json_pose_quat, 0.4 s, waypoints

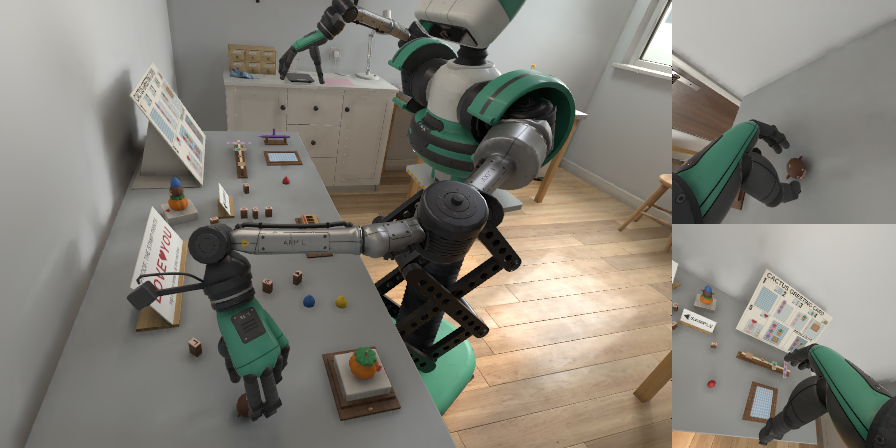R 343 -383 306, 1 0 -100, 97 -26 1, 96, tips 15 -12 123, 21 106 124, 4 106 125, -13 107 122, -28 104 102. L 571 445 48, 0 -1 -100, 44 -90 1, 50, tips 15 -14 124, 24 -79 126, 6 -80 125, -10 -40 66, -21 -39 60. Base. Camera 583 775 550, -28 -80 -54, -96 26 10
{"right": {"position": [0.343, -0.383, 0.306], "rotation": [0.005, 0.793, 0.610, 0.003], "gripper": 0.096, "thumb": [0.015, -0.012, 0.123], "index": [0.021, 0.106, 0.124], "middle": [0.004, 0.106, 0.125], "ring": [-0.013, 0.107, 0.122], "little": [-0.028, 0.104, 0.102]}, "left": {"position": [0.571, 0.445, 0.048], "rotation": [0.006, 0.974, 0.225, 0.001], "gripper": 0.050, "thumb": [0.015, -0.014, 0.124], "index": [0.024, -0.079, 0.126], "middle": [0.006, -0.080, 0.125], "ring": [-0.010, -0.040, 0.066], "little": [-0.021, -0.039, 0.060]}, "base": [0.000, 0.000, 0.000]}

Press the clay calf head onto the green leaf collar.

{"left": {"position": [0.572, 0.446, 0.022], "rotation": [0.002, 0.973, 0.229, 0.003], "thumb": [0.015, -0.015, 0.124], "little": [-0.021, -0.038, 0.059]}}
